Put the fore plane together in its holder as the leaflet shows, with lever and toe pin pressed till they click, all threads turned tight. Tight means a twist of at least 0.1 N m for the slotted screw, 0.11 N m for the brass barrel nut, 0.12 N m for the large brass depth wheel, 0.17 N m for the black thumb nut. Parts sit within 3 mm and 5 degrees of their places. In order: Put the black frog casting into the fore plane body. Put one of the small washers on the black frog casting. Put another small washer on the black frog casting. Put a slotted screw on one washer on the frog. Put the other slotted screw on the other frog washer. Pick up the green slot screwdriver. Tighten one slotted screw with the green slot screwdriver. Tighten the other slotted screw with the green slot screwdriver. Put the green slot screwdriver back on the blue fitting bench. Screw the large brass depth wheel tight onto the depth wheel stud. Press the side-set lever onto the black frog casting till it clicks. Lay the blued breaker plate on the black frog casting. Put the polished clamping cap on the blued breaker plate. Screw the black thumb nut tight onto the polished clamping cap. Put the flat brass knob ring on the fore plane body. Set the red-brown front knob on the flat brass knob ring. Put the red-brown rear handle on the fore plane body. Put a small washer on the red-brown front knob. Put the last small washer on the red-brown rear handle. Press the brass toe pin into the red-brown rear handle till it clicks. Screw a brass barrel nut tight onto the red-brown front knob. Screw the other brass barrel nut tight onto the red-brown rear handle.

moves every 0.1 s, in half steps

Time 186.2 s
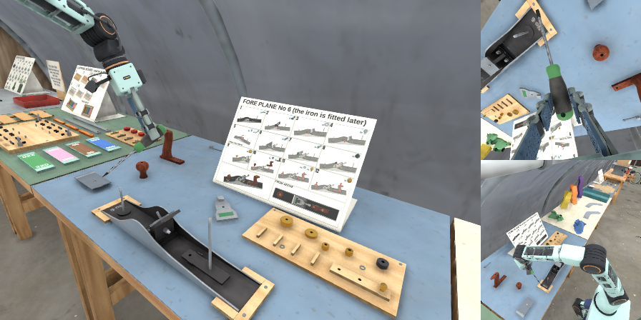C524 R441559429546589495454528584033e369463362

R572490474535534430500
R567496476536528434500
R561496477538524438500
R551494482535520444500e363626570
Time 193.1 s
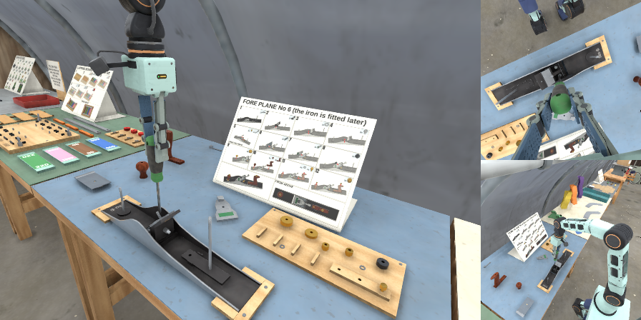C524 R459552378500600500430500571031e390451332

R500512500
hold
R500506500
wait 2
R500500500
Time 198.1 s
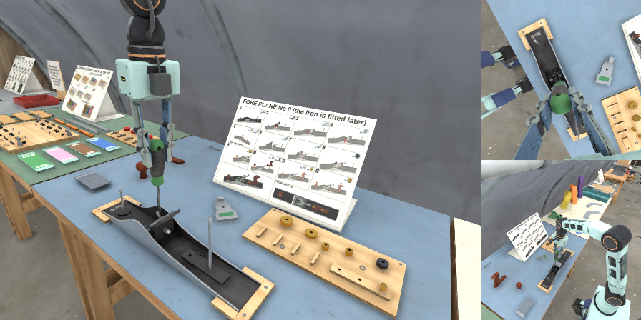C524 R460553375500600501578500563031e388451335

R495506493498596500500
R493506495498598502500
R493508495498598502500e486502516
R492508497498590502500
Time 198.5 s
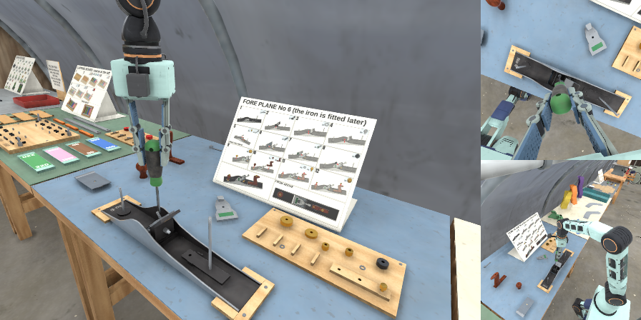C524 R458553374500600501600500503031e385451336

R496508500498556502500
hold
hold
hold
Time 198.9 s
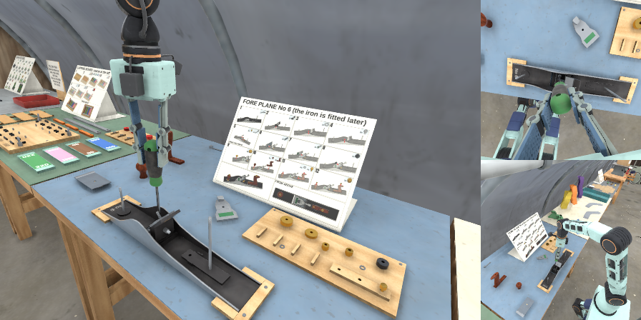C524 R458553374500600501598500479031e384451337

R498498500498492500500
R500490502498478500500
R500482504498462500500
R502482504500446500500
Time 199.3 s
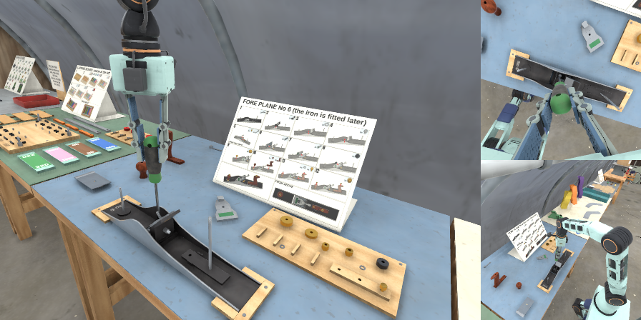C524 R458551374500600500600500495031e384451336

R502488504500424500500
R499496506500408500500
R499498506502402500500
R499498506502400500500
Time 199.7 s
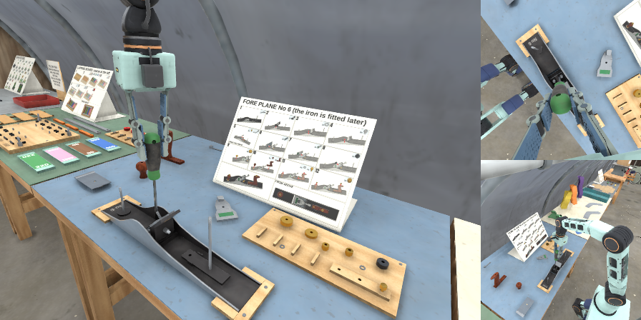C524 R458550376499600500577501564031e386451335

R499498506502398498500
R499498508502398498500
R499498506500400500500
R501498506500400500500
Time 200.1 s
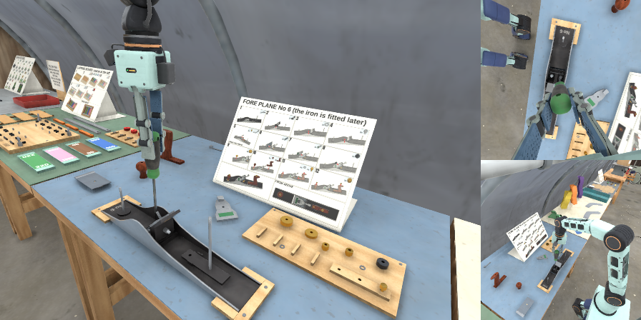C524 R458549377500600500509500600031e387450333

R499500506500400500500
R499500506500398498500
R499498506502398498500
R499498506502396500500
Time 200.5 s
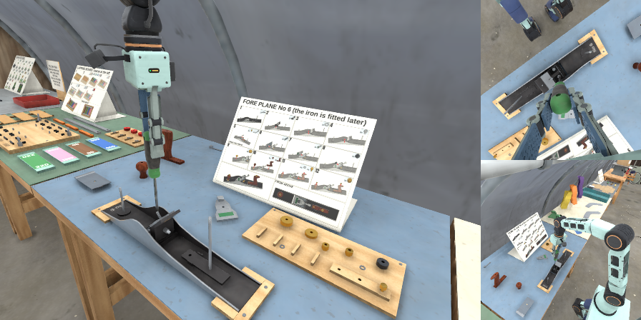C524 R458549378500600500436500577031e389450331

R499498506500400500500
R499498508500402500500
R499498506500418500500
R502500502500440498500
